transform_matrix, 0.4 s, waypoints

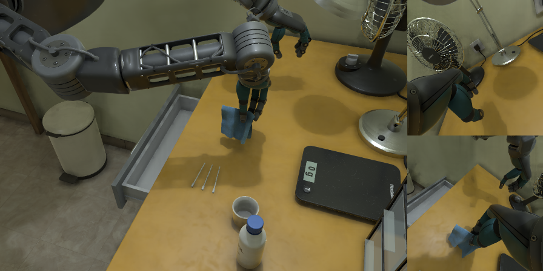R 648 -76 994, 3 -22 -97, -11 97 -23, 0, tips 14 37 126, 22 50 125, 4 52 126, -12 47 121. L 664 182 1023, 9 13 -99, -86 -49 -14, 37, tips 15 -20 124, 21 -73 126, 4 -73 126, -12 -73 122. Base. Camera 865 -679 1561, -34 62 -71, 88 48 0
right matrix: -0.994 -0.109 0.027 0.648 -0.112 0.968 -0.224 -0.076 -0.001 -0.226 -0.974 0.994; gripper: 0.000; thumb: 0.014 0.037 0.126; index: 0.022 0.050 0.125; middle: 0.004 0.052 0.126; ring: -0.012 0.047 0.121
left matrix: 0.505 -0.859 0.088 0.664 -0.861 -0.493 0.128 0.182 -0.066 -0.141 -0.988 1.023; gripper: 0.037; thumb: 0.015 -0.020 0.124; index: 0.021 -0.073 0.126; middle: 0.004 -0.073 0.126; ring: -0.012 -0.073 0.122
base: 0.000 0.000 0.000

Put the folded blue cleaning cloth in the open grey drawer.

right matrix: -0.996 -0.088 0.016 0.647 -0.090 0.962 -0.256 -0.083 0.008 -0.257 -0.966 0.999; thumb: 0.016 0.055 0.120; index: 0.021 0.042 0.122; middle: 0.004 0.047 0.124
left matrix: 0.503 -0.860 0.085 0.664 -0.862 -0.491 0.128 0.182 -0.069 -0.138 -0.988 1.023; thumb: 0.015 -0.021 0.124; index: 0.021 -0.072 0.126; middle: 0.004 -0.074 0.125
